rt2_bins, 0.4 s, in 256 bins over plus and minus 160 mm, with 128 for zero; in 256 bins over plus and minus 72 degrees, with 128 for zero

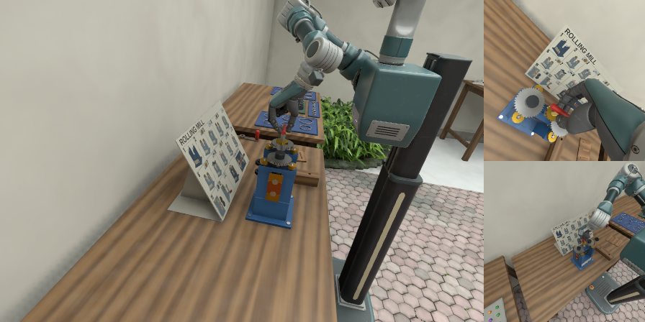R 324 156 1064, -18 -10 -98, 98 0 -18, 7, tips 15 35 124, 24 57 125, 7 57 125, -10 43 56, -22 42 51. Base. Camera 306 910 1362, 15 -86 -49, -97 -22 8

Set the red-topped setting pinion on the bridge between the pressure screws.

0 127 128 123 128 128 128 255 128 128 128 129 129 128 128 128 128 128 128 128 128 128 128 128 128 128
